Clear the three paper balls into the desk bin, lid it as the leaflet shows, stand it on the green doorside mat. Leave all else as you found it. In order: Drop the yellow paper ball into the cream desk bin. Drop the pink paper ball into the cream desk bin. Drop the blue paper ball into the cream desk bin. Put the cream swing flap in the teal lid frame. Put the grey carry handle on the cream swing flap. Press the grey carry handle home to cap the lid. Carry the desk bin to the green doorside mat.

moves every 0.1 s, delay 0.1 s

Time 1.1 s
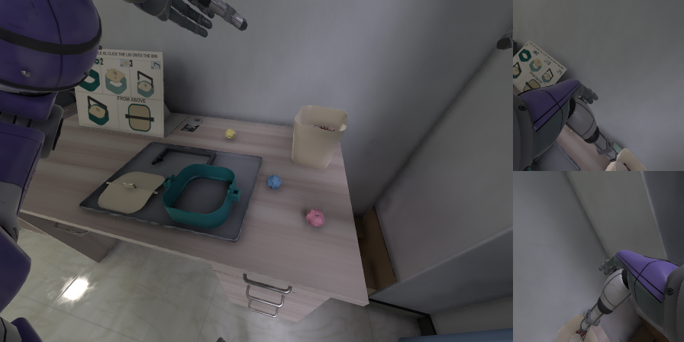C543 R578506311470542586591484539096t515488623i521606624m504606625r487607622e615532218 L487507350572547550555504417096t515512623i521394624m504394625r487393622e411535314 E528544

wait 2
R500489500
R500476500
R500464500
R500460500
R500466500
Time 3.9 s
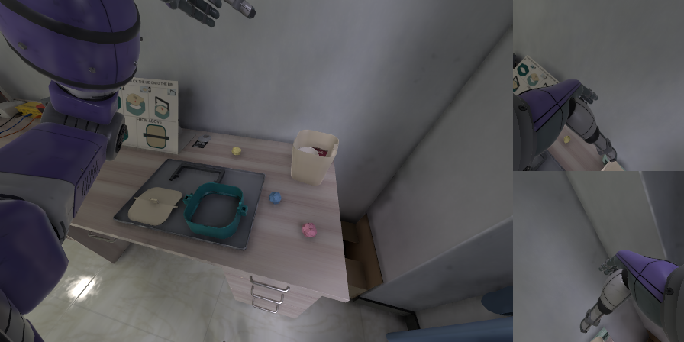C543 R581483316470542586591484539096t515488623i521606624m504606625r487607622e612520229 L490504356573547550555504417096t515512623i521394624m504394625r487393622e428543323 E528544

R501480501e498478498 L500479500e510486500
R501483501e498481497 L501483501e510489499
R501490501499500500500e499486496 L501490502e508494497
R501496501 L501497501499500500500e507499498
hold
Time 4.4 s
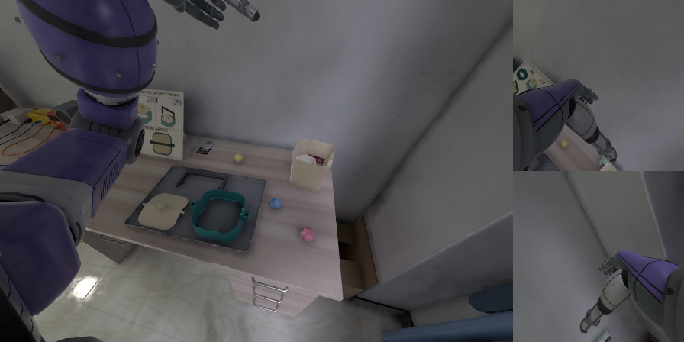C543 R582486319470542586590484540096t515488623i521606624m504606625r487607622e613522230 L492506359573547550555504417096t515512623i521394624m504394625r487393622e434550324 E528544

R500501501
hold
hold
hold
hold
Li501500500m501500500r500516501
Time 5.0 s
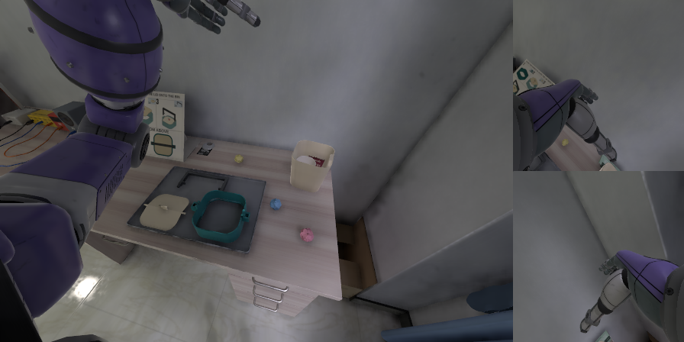C543 R582486320470542585591484539096t515488623i521606624m504606625r487607622e613523230 L492507359573547550555503417096t515512623i521394624m504394625r487393622e435550325 E528544

Li502500500r500543492
Li502500500m502500500r502562465
Lr503547448
hold
Lr501503481
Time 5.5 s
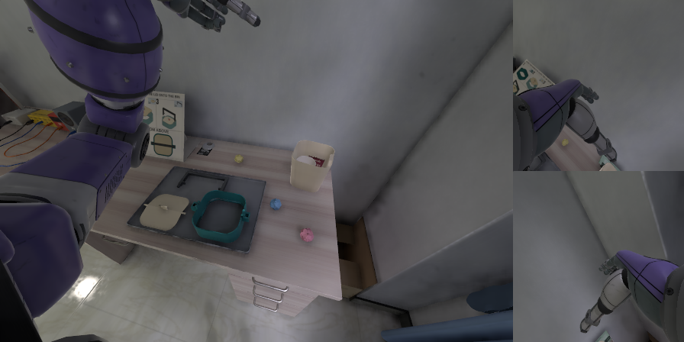C543 R582486320470542585591484539096t515488623i521606624m504606625r487607622e613523230 L492507359573547550555503417096t515512623i523394624m506394625r490460574e435550325 E528544

Lr500501494
L500500501t500499500i500505501m500502500r500499496
L498509504500500501500t500493501i500508501m500507500e487502495
L497521509499499503500t500489501i501507501m500511500r500499498e472503490
L495533514498499504500t500492501i501505500m500505500e465506485
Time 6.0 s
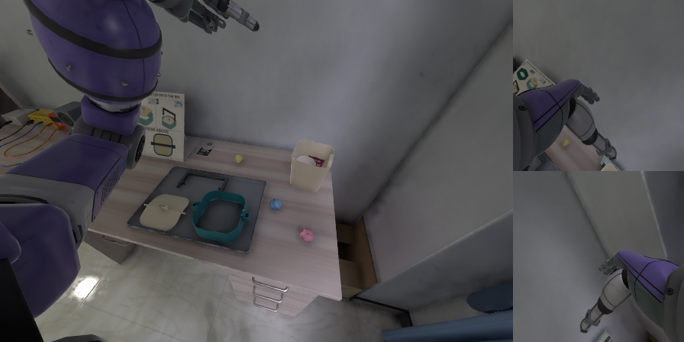C543 R582486320470542585590484540096t515488623i521606624m504606625r487607622e613523230 L491511361571549550556504417089t515505624i523402625m506401625r490460566e429551323 E528544

L493541517497500505500t500495500i500504500m500505500e468513482
L493546518497500506500t500492501i500504500m500504500r500500499e473518481
L493547519497499506500t500499500i500501500m500501500r500501500
L493548520497499506500m500501500r500500501
L493547520497499506500r500500501
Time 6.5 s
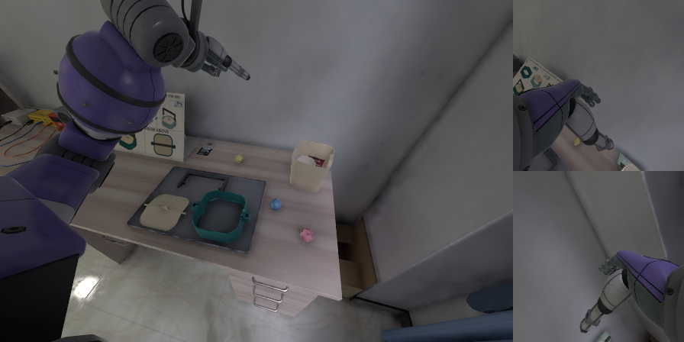C543 R582486320470542585591484540096t515488623i521606624m504606625r487607622e613523230 L487538372564560548556506417079t515500625i524406626m506405625r490460566e416559313 E528544

L492547520497499506500
L493547520497499506500
L493548520497499506500
L493546519498499506500
L493548519497499506500
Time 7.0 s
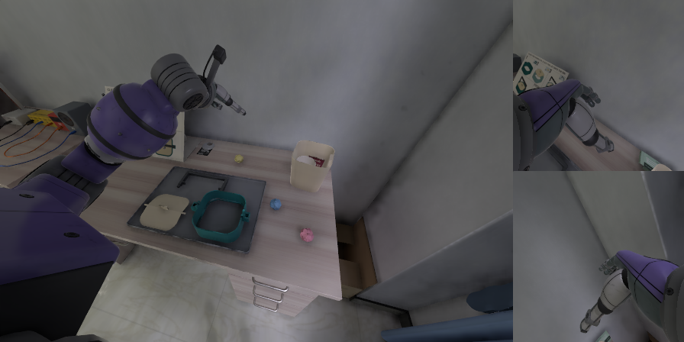C543 R582486320470542585591484540096t515488623i521606624m504606625r487607622e613523230 L484561381557568545556508418079t515500624i524406626m506406625r490460567e411566307 E528544

L493547519497499505500
L494548520497499506500
L493547520498499506500
L493546519498499506500
L493547519497499506500e509510500
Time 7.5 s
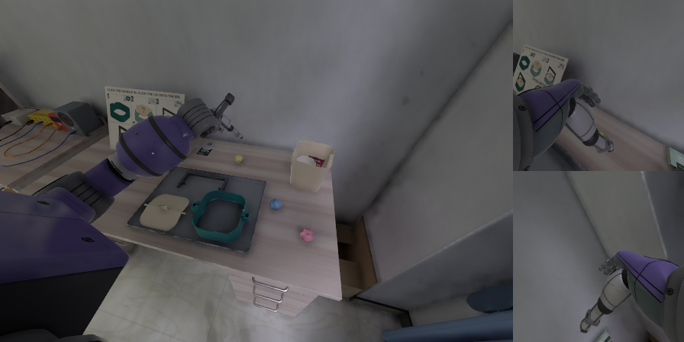C543 R582486320470542585591484539096t515488623i521606624m504606625r487607622e613523230 L480587392549576542556509418079t515500624i524406626m506406625r490460567e414573304 E528544

L494546520497499506500e511510501
L494546520498499505500e514511502
L493546519498499506500
L493545519498499506500
L495536516498499504500
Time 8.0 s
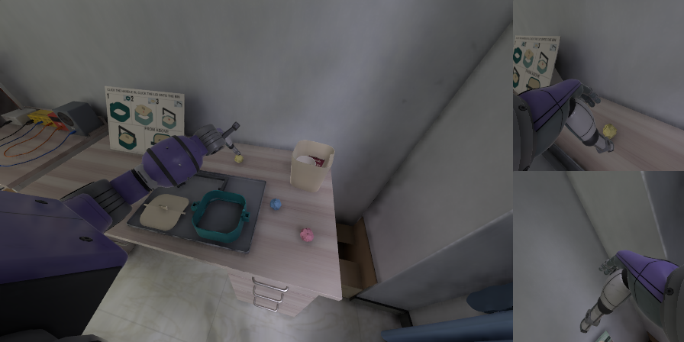C543 R582486320470542585591484539096t515488623i521606624m504606625r487607622e613523230 L476612402540583539556511418079t515500624i524406626m506406625r490460567e421579305 E528544

L497528512498499503500
L498514506
hold
L500500500
hold
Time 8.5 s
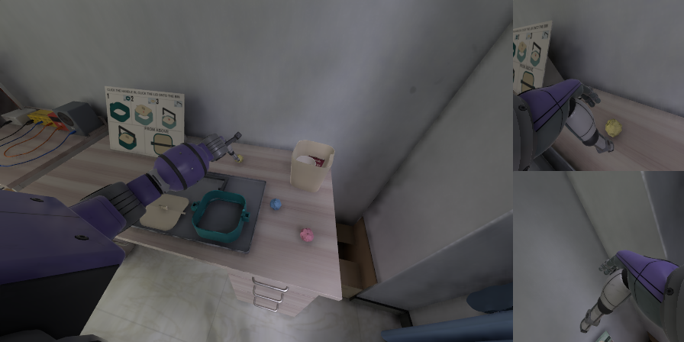C543 R582486320470542585591484540096t515488623i521606624m504606625r487607622e613523230 L475620405537585538556512418079t515500624i524406626m506406625r490460567e426581306 E528544

hold
L500500500500500501500
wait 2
L503507504t500498500i500501500m500502500
L506515508t500493500i500507500m500507500
L507520510500500499500t500488500i500511500m500512500
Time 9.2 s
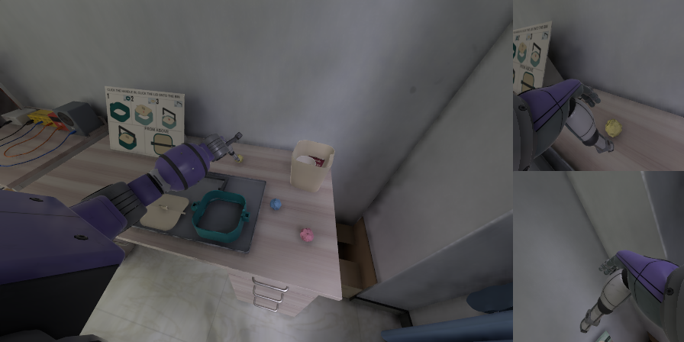C543 R582486320470542585591484539096t515488623i521606624m504606625r487607622e613523231 L476622406536585538556512418077t515499624i524407626m506407625r490460567e429582307 E528544

L507520510t500488500i500511500m500512500
L508518509t500489500i500511500m500512500
L507517507t500490500i500512500m500512500
L506515506t500491500i500512500m500512500
L505513505t500491500i500512500m500511500
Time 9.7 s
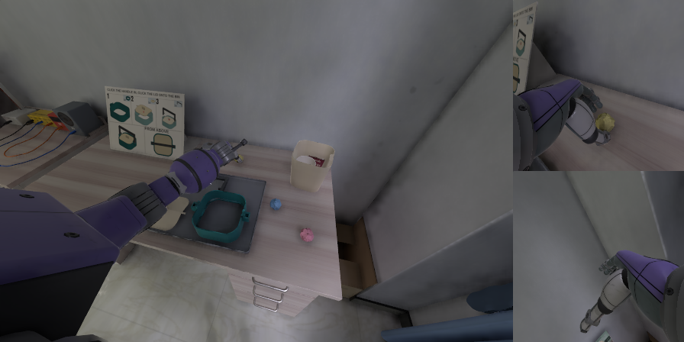C543 R582486320470542585591484539096t515488623i521606624m504606625r487607622e613523230 L480633411537585537556511418038t515481625i524428626m506428625r490460567e438584308 E528544

L504507503t500490500i500506500m500505500
L501503501t500498499i499501499m500501499r500500499
Lt500494498i499501499m500502498r500500497
Lt501490497i499504498m500504497
Lm500504498r500500497
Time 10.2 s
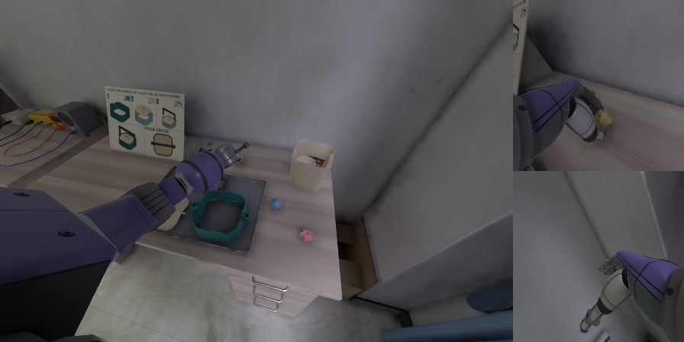C543 R582486320470542585591484539096t515488623i521606624m504606625r487607622e613523230 L481635412537585538556512418033t515479624i524430625m506431625r490460565e440584309 E528544

Lt501490498i499507499m500506499r500500497
Lr500500497
Lr500500497
Lr500500497
hold
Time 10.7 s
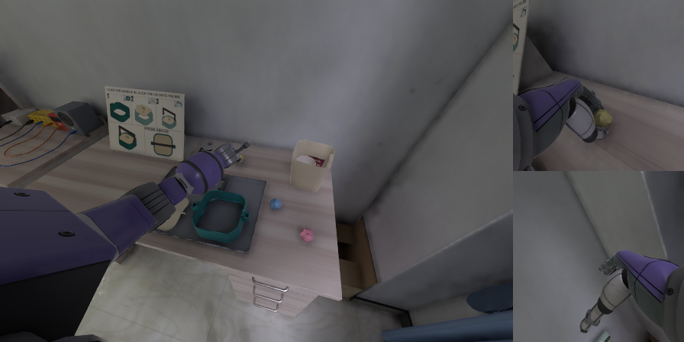C543 R582486320470542585591484539096t515488623i521606624m504606625r487607622e613523230 L481635412537585538556512418029t516477624i523432625m506433625r490460560e440584309 E528544

Lt500491499i500505499r500499497
hold
Lt500490499i500506499m500505499
Lt500489498m500506499r500499499
hold
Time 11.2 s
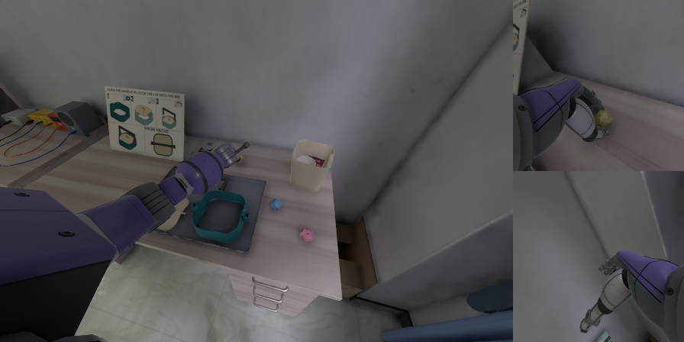C543 R582486320470542585591484539096t515488623i521606624m504606625r487607622e613523230 L481635412537585538556512418028t515476624i524433625m506434625r490458556e440584309 E528544

hold
L502487500500501500500e492494503
L506473498500504500500
L515464494500510501500
L527464489499515501500
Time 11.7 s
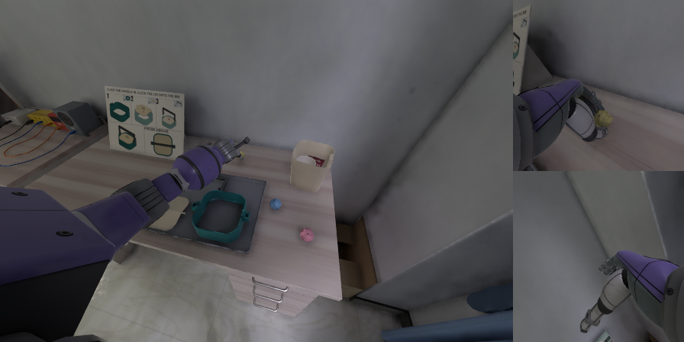C543 R582486320470542585591484540096t515488623i521606624m504606625r487607622e613523230 L484625410539585535550512414027t515476624i524434625m506434625r490458556e435581310 E528544

L537467486499517501500
L543471484499519501500
L545475483499519501500t502490498i499505499r500499500e503489508
L546474483499519500500
L545474482499519500500
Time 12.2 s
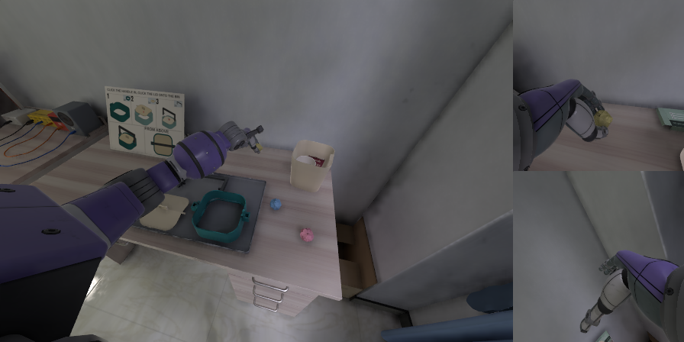C543 R582486320470542586591484539096t515488623i521606624m504606625r487607622e613523230 L506610401547586520520512403027t515476624i524434625m506434625r490457556e436576314 E528544

L547474482500519501500
L546474483500519501500
L546474483499519501500
L546474482499519500500e522485513
L547477482499519500500
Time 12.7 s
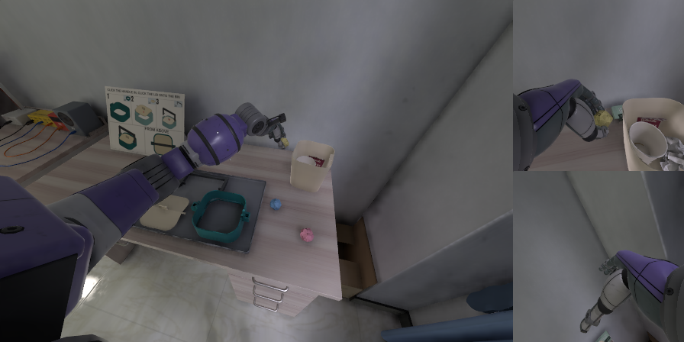C543 R582486320470542585591484539096t515488623i521606624m504606625r487607622e613523230 L532596391549587502484511402026t515476624i524434625m506435625r490457556e446570319 E528544

L548483482499518501500
L549489482499518501500
L540497485500514501500
L529501489500510500500
L514502494500505500500
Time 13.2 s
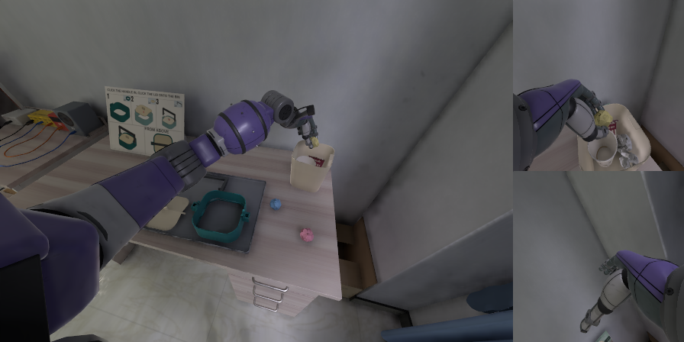C543 R582486320470542585591484539096t515488623i521606624m504606625r487607622e613523230 L554591381546588487457509410026t515476624i524434625m506435625r490457556e461566322 E528544

L504501498500502500500
hold
hold
hold
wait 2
L500511500t500495499i500503499m500503499
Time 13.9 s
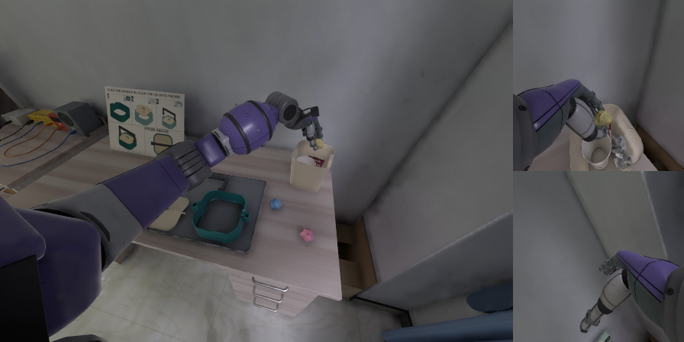C543 R582486320470542585591484540096t515488623i521606624m504606625r487607622e613523230 L555591381546588486456509411026t515476624i524434625m506435625r490457556e462566322 E528544

L500522500t500501500i500501500m500501500
L500527500i500499500m500499500
L500523500t500501500i500498500m500498500
L500514500t500501500i500497500m500497500
Lt500502500i500497500m500497500
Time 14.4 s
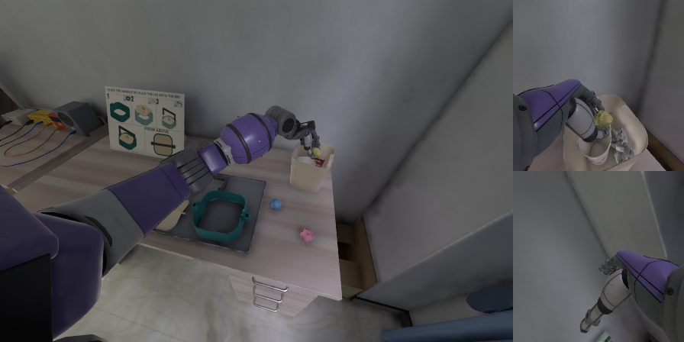C543 R582486320470542585591484539096t515488623i521606624m504606625r487607622e613523230 L555602381546588486455509411031t515478624i524432626m507432626r490457556e463570320 E528544

Lt500508500i500490500m500490500r500501504
Lt500511500i500488500m500487500r500502506
Lt500508500r500503507
Lt500503500r500501505
Lr500500504
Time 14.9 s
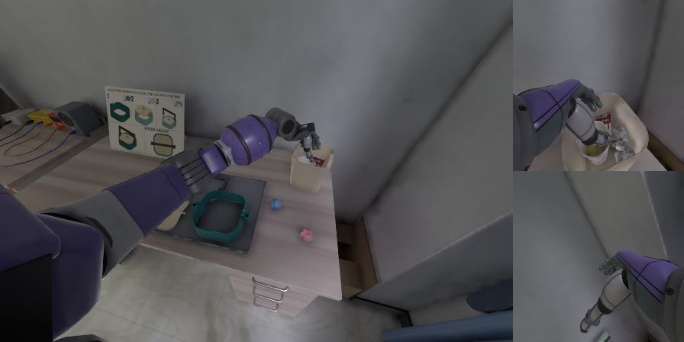C543 R582486320470542585591484539096t515488623i521606624m504606625r487607622e613523230 L555602381546588486456509411054t515488624i524419626m507418626r490460564e463570320 E528544

Lr500500502
hold
Lr500500501
hold
hold
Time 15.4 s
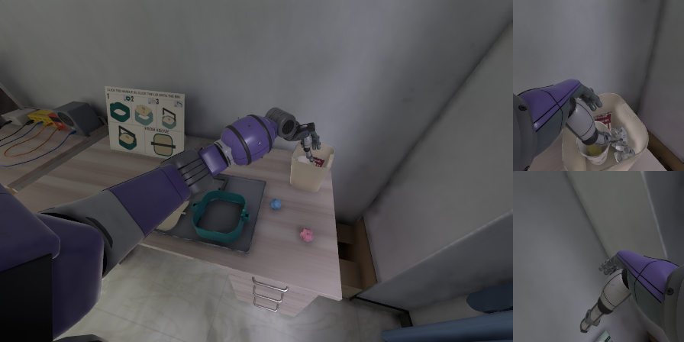C543 R582486320470542585591484539096t515488623i521606624m504606625r487607622e613523230 L555602381546588486456509411054t515488624i524419626m507418626r490460566e463570320 E528544

hold
L500487497t500504500i500495500m500496500
L498475492t500510500i500490500m500490500e490492505
L492471478t500512500i500488500m500488500
L487479463
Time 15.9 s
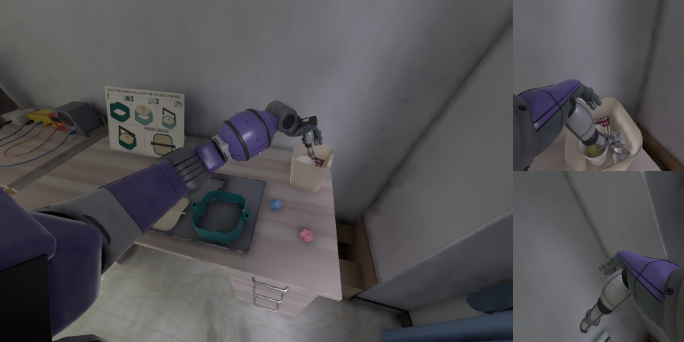C543 R582486320470542585590484540096t515488623i521606624m504606625r487607622e613523230 L553594376546588487456510411072t515496624i524409626m507409626r490459566e458568321 E528544

L484487454
L483494450
L482503448
L482512449e469513486
L483521452e471514484
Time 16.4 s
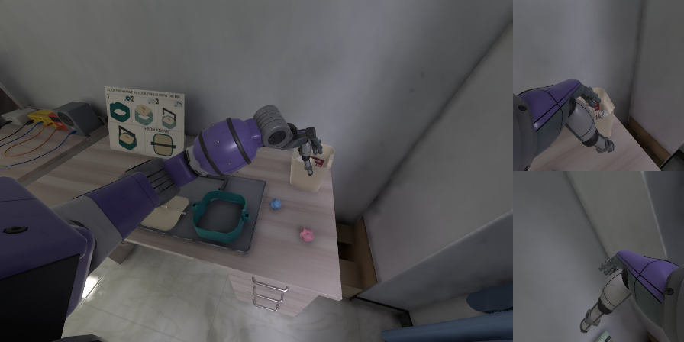C543 R582486320470542585590484540096t515488623i521606624m504606625r487607622e613523230 L544592351546588487456510411080t515501624i524406626m507406626r490459566e441575316 E528544

L485529455e474516482
L486536457499501500500
L487537461
L487537463
L487537464
